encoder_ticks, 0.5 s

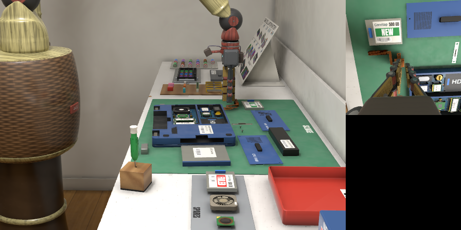R joints -22 47 26 63 0 43 7, 690 270 52, 0 0 -100, 26 -97 0, 10. Torso joints 299. Base. Camera 939 -1521 511, -24 93 -28, 97 25 -1
1796,2584,2347,2764,2050,2540,2126,10,299,0,0,2048

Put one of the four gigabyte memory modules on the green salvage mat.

1860,2458,2395,2889,2050,2496,2062,34,299,0,0,2048
